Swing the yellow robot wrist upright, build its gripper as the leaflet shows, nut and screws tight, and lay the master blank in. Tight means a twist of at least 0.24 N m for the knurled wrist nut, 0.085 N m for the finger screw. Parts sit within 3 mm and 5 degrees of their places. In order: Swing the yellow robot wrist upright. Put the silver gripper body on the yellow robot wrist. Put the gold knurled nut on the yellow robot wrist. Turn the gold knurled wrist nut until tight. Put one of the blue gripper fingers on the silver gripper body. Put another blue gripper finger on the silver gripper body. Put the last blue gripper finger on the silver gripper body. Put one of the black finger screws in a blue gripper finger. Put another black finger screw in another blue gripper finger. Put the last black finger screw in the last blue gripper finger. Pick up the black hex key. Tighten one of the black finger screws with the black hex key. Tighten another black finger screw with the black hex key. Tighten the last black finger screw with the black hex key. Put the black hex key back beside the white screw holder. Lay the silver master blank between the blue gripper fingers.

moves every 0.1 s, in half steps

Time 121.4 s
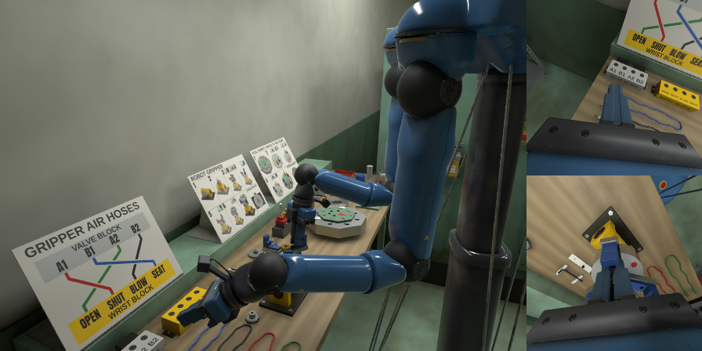C517 R521641513485598491553500415009e606604529 L451629409420557517521500598000e573604424

R500500500500500500508
hold
hold
hold
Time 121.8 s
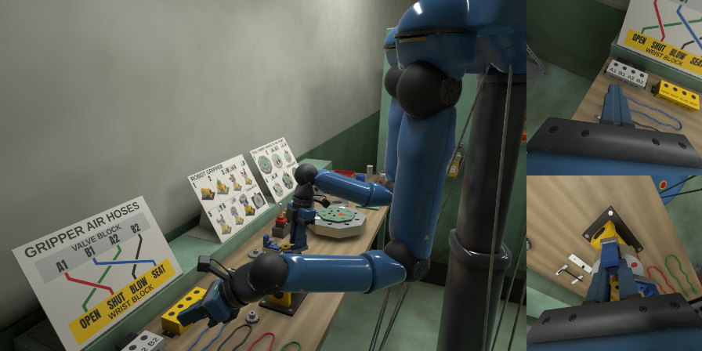C517 R521641513485598491553500415017e606604529 L451629410420557517521500598000e573604424

hold
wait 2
R500486500
R500468500
R500442500500500504500
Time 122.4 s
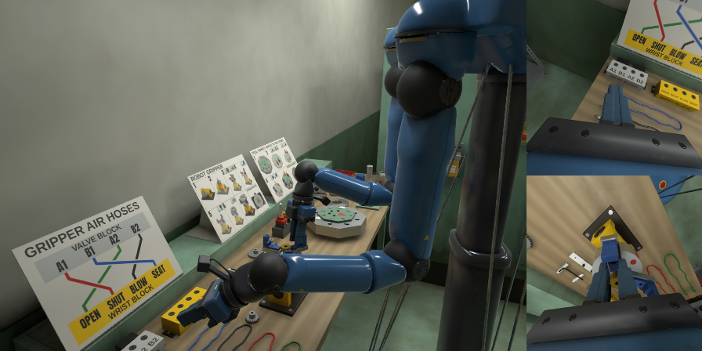C517 R521637513485598491553500415017e605604529 L451629410420557517521500598000e573604424

R492426503499498511500
R455442513501494512500
R415466526505488507500
R393484533506486505500
